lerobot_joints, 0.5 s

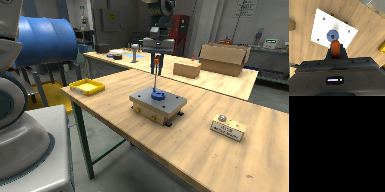R joints -22 18 -12 105 5 57 136, 517 99 180, 0 0 -100, -78 62 0, 17. Torso joints 511. Base. Camera 215 -352 342, 43 78 -46, 88 -47 4
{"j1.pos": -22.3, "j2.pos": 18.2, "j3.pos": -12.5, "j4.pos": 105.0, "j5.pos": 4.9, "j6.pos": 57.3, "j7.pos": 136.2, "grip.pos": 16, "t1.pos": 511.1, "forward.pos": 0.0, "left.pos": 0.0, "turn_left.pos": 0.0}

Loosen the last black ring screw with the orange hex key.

{"j1.pos": -16.3, "j2.pos": 18.5, "j3.pos": -4.9, "j4.pos": 105.3, "j5.pos": 1.7, "j6.pos": 56.5, "j7.pos": 95.6, "grip.pos": 0, "t1.pos": 511.0, "forward.pos": -0.3, "left.pos": 0.0, "turn_left.pos": 0.0}
